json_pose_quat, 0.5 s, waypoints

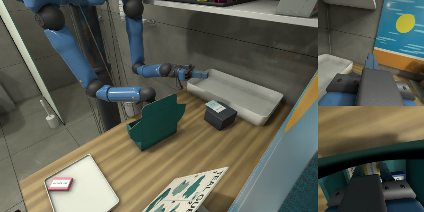R 540 1 21, 26 -2 -97, -7 -100 0, 45. L 597 269 292, 94 30 13, 30 -95 0, 0. Base. Camera 1010 -358 668, -61 50 -62, 63 77 0
{"right": {"position": [0.540, 0.001, 0.021], "rotation": [0.005, 0.991, -0.034, 0.131], "gripper": 0.045}, "left": {"position": [0.597, 0.269, 0.292], "rotation": [0.116, -0.650, -0.101, -0.744], "gripper": 0.000}, "base": [0.000, 0.000, 0.000]}

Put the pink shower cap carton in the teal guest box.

{"right": {"position": [0.537, 0.000, 0.028], "gripper": 0.052}, "left": {"rotation": [0.117, -0.651, -0.101, -0.743], "gripper": 0.004}}
